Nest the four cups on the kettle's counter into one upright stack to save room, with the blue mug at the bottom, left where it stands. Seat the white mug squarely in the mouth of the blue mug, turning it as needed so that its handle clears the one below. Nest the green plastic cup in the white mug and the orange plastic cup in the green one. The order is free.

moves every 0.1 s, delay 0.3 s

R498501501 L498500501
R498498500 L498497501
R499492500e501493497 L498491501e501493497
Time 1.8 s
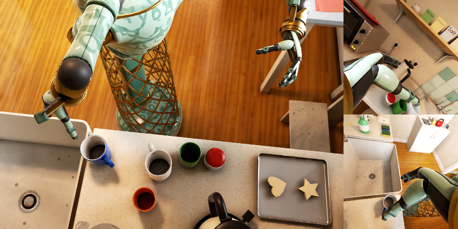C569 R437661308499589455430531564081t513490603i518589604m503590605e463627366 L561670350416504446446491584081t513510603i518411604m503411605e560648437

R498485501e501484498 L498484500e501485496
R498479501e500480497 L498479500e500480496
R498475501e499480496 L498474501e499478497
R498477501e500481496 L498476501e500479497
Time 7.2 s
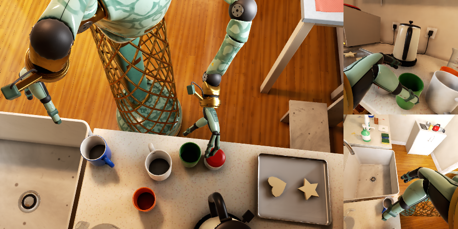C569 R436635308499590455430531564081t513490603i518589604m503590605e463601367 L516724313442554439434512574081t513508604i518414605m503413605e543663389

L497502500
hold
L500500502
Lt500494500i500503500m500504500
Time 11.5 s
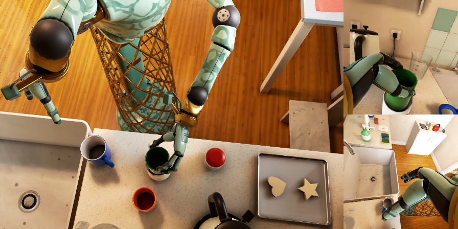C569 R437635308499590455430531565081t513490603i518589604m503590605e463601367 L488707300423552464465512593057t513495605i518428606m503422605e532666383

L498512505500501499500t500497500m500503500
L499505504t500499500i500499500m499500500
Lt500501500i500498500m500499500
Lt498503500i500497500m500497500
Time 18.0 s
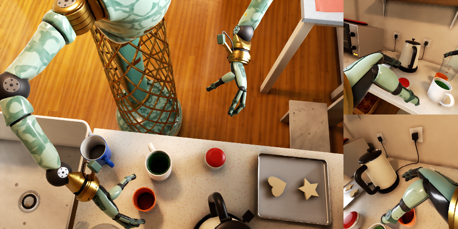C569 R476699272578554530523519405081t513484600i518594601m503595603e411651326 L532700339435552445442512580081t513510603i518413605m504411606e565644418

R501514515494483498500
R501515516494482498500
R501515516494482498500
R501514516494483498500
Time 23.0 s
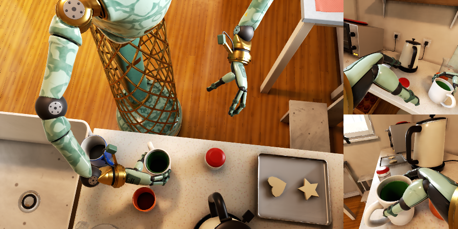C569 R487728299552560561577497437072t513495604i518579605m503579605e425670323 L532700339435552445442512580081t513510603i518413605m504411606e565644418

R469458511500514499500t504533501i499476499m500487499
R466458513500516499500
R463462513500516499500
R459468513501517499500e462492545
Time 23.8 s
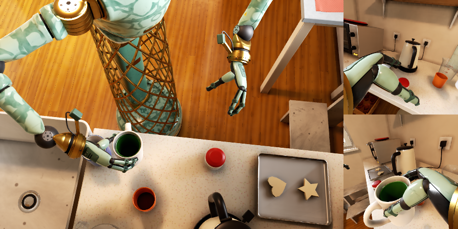C569 R464699305570560539551496414071t512495604i518579605m503578605e389653346 L532700339435552445442513580081t513510603i518413605m504411606e565644418

R465508511500511500500
R476507508500507500500
R488504504501503500500
R496501502
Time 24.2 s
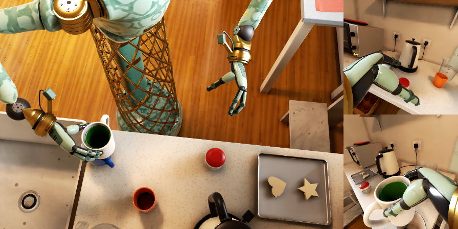C569 R444698310578560520527497404071t512495604i518579605m503578605e381651368 L532700339435552445442512580081t513510603i518413605m504411606e565644418

R499499501500500501500
R500499502t504533501i498476499
hold
R499500502501500499500
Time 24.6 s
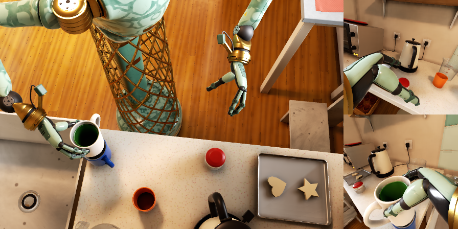C569 R438700311579559515521497402071t512495604i518579605m503578605e381653373 L532700339435552445442512580081t513510603i518413605m504411606e565644417

R498503500501500497500
R498506498502500495500
R499507498
R500506499
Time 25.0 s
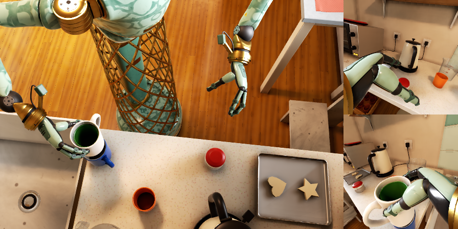C569 R438700311579560515521497402071t513495605i517579605m502578605e381652374 L532700339435552445442512580081t513510603i518413605m504411606e565644418

R500503501500500499500
R500500502t501533501
hold
hold
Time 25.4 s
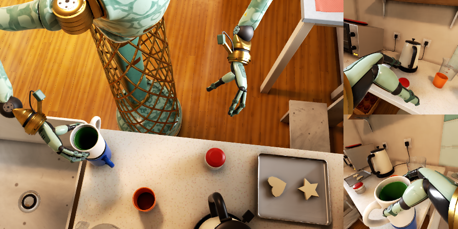C569 R437703310582556516521498402071t513495605i517579605m502578605e381656372 L532700339435552445442512580081t513510603i518413605m504411606e565644417

hold
hold
R500499502
R500499503
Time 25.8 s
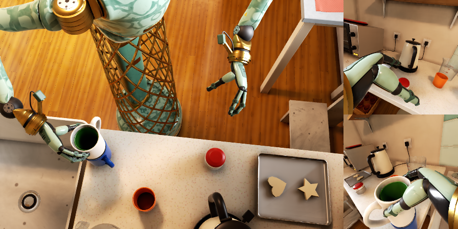C569 R437703310582555516521498402071t512495604i517579605m502578605e381657372 L532700339435552445442512580081t513510603i518413605m504411606e565644418

L500500502
hold
hold
R500500501
R501501500
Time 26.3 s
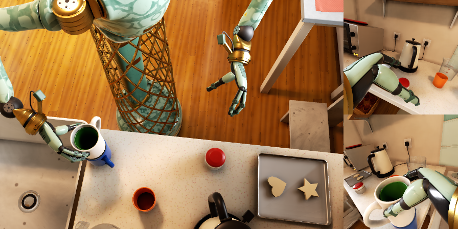C569 R437703310582555516521498402071t512495604i517579605m502578605e381657372 L532700339435552445442512580081t513510603i518413605m504411606e565644418

R501502500
R500502501
R500502502500500501500
R500503502t502532502
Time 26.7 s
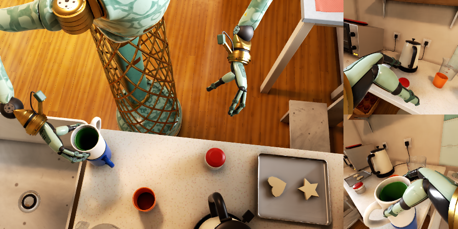C569 R437704310582555516521498402071t512494604i517579605m502578605e381657372 L532700339435552445442512580081t513510603i518413605m504411606e565644417

hold
hold
hold
hold
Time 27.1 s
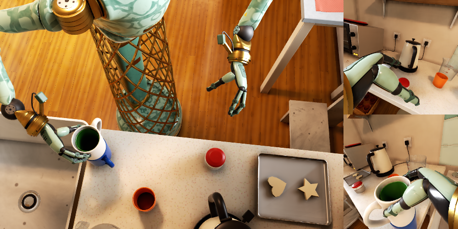C569 R438705310582555516521498402072t512494604i517579605m502578605e381658371 L532700339435552445442512580081t513510603i518413605m504411606e565644417

Rt500516502i500488500m501494500
Rt499500500i500500501m500500501
Rt500499499i500501500m500501500
Rt500497499i499502500m500502500
Rt500496498i499503500m500503500
Rt500492496i500510498m500512499
Rt502487493i500515494m500518495
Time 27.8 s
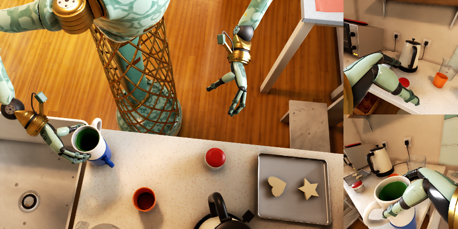C569 R437705310582556516521498402076t513492604i518581605m503580606e381658371 L532700339435552445442512580081t513510603i518413605m504411606e565644417

Rt497491495m501514495
Rt499497498i500506496
R500500501t500501501
Rt501502501
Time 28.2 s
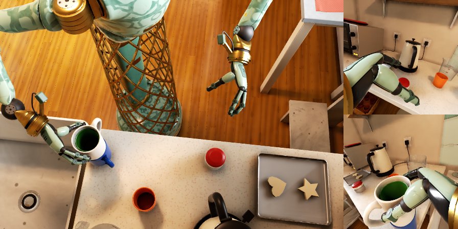C569 R438705310582556516521498402081t513484600i517591603m503591604e381658371 L532700339435552445442512580081t513510603i518413605m504411606e565644417

hold
Rt501500500
Rt500499500
hold
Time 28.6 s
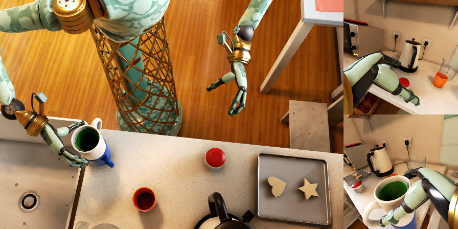C569 R437705310582556516521498402081t513482599i517597599m504598601e381658371 L532700339435552445442512580081t513510603i518413605m504411606e565644417

R499494502
R496484501
R493474499
R492466497
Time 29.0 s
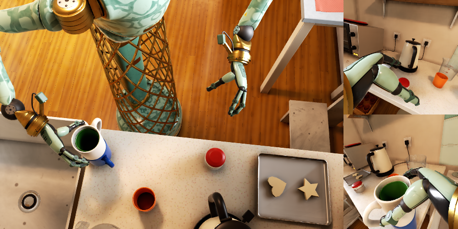C569 R437705310582556516521498402081t513481599i517597599m504598600e381658371 L532700339435552445442512580081t513510603i518413605m504411606e565644417

R498468488500504499500t500507504i501494504m500492505
R509478474500511499500t500511505i500491506m500489505
R519487464500516500500t500509504m500496502
R523492459499518500500t500509503i500494502m500496501
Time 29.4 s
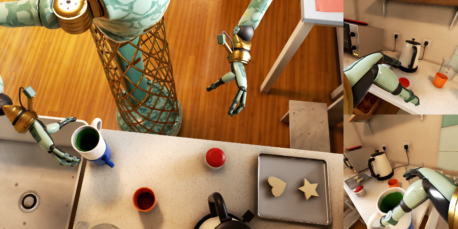C569 R434693308581556516520498402081t513481599i517597599m504598601e381651373 L532700339435552445442512580081t513510603i518413605m504411606e565644417

R524496460499519500500t500502501i500498501
R524497464499520500500t500506502i500497501
R523498469499520500500t501520503i500486503m500490501
R523500473499520499500t500499500i500499500m500498500
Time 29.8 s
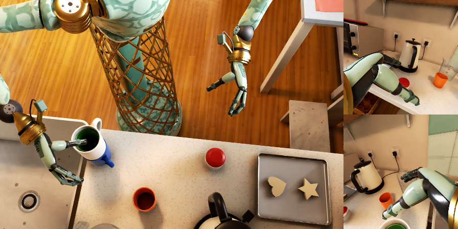C569 R441688293583556499500499400081t513491604i517588604m504591604e382646363 L532700339435552445442512580081t513510603i518413605m504411606e565644417

R522503477499520499500
R520504481500520500500
R518506486500520501500
R517507491500519501500i500501500
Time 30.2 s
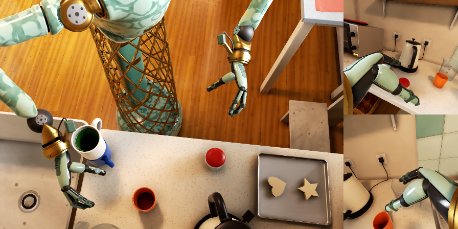C569 R452687277579556475472498404066t513503606i517580607m504583606e390640347 L532700339435552445442512580081t513510603i518413605m504411606e565644417

R517506495500519500500
R517507499500519500500e529536479
R517509504500519501500
R517510508499519501500
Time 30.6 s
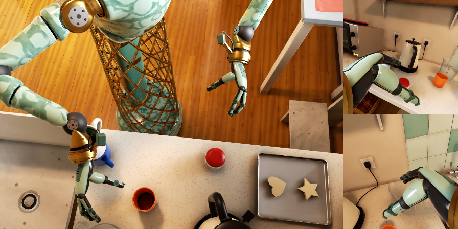C569 R461690268567556451442498419081t512493604i518587605m504586605e397653336 L532700339435552445442512580081t513510603i518413605m504411606e565644417

R515515513499519500500
R513518518499519500500
R512521523500519501500
R511523527500518500500
